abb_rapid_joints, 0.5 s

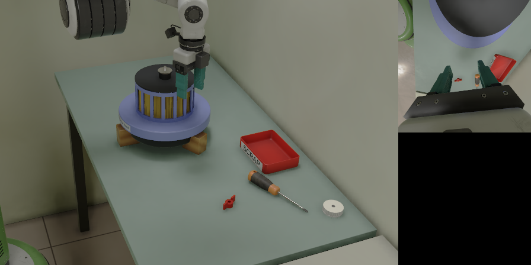R joints -129 90 111 110 -82 -71 42, 427 376 239, 0 0 -100, 42 91 0, 60. Torso joints 544. Base. Camera 760 -981 998, -18 82 -54, 97 24 3
MoveAbsJ [-128.9,89.6,111.1,110.1,-82.2,-70.6,42.2], vmax, fine, tool0;
g_MoveTo 60.0;
Set_torso [543.5];
Set_base [0.0,0.0,0.0];

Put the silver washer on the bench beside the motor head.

MoveAbsJ [-136.1,92.9,106.7,97.9,-90.6,-73.3,63.5], vmax, fine, tool0;
Set_base [0.2,0.0,0.0];
